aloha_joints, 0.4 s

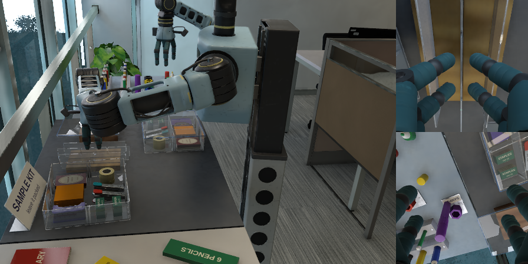R joints 118 107 -89 135 105 -115 -49, 271 -389 1061, 0 0 -100, 17 98 0, 90, tips 19 -53 131, 19 53 131, -19 53 131, -19 -53 131. L joints 74 20 -85 91 -105 90 -8, 458 24 874, 0 0 -100, 20 -98 0, 14, tips 19 15 131, 19 -15 131, -19 -15 131, -19 15 131. Torso joints 683. Base. Camera 84 1127 1451, 3 -91 -42, -100 -5 4
[1.298, 0.345, -1.477, 1.586, -1.831, 1.574, -0.143, 0.12, 0.019, 0.015, 0.131, 0.019, -0.015, 0.131, -0.019, -0.015, 0.131, -0.019, 0.015, 0.131, 2.055, 1.868, -1.549, 2.360, 1.833, -2.011, -0.847, 0.81, 0.019, -0.053, 0.131, 0.019, 0.053, 0.131, -0.019, 0.053, 0.131, -0.019, -0.053, 0.131, 0.683, 0.000, 0.000, 0.000]

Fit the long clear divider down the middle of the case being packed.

[1.275, 0.341, -1.496, 1.571, -1.853, 1.545, -0.154, 0.13, 0.019, 0.015, 0.131, 0.019, -0.015, 0.131, -0.019, -0.015, 0.131, -0.019, 0.015, 0.131, 2.055, 1.868, -1.549, 2.361, 1.833, -2.011, -0.847, 0.81, 0.019, -0.053, 0.131, 0.019, 0.053, 0.131, -0.019, 0.053, 0.131, -0.019, -0.054, 0.131, 0.683, 0.000, 0.000, 0.000]
